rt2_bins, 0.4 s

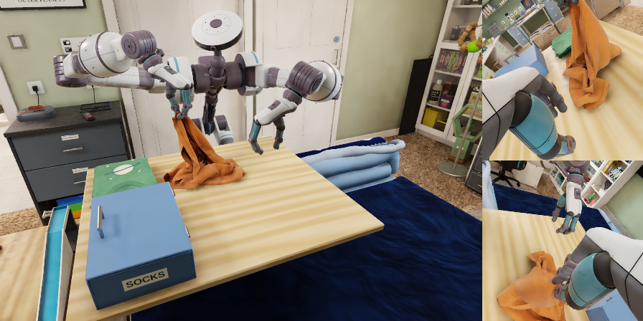R 670 -271 1086, 1 0 -100, 68 73 0, 0, tips 21 44 153, 32 61 154, 5 61 153. L 826 -16 983, 0 -1 -100, -4 100 -1, 45, tips 22 -25 153, 30 -90 154, 6 -91 154. Base. Camera 1668 -394 1407, -84 28 -46, 33 94 -2

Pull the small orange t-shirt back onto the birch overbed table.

0 128 128 128 128 128 128 255 128 128 128 128 128 128 128 128 128 125 123 128 123 130 126 157 128 128 128 128 128 128 128 128 128 128 128 128
